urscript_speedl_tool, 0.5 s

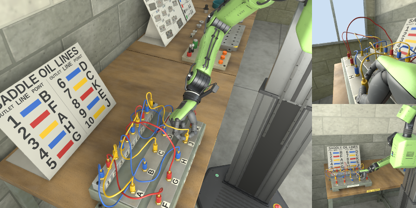R 120 629 540, 18 76 -62, -88 -15 -45, 1, tips 21 35 106, 19 58 108, 7 45 63, -10 43 55. Base. Camera 706, 2 65 76, 100 -3 0

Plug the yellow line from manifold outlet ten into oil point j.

speedl(in_tool([0.000, 0.002, 0.001, 0.00, 0.01, -0.01]), a=5)
rq_move(215)
set_thumb([-0.003, -0.033, 0.005])
set_index([-0.006, 0.041, 0.004])
set_middle([0.000, -0.002, 0.010])
set_ring([0.000, -0.004, 0.008])
set_base([0.000, 0.000, 0.000])
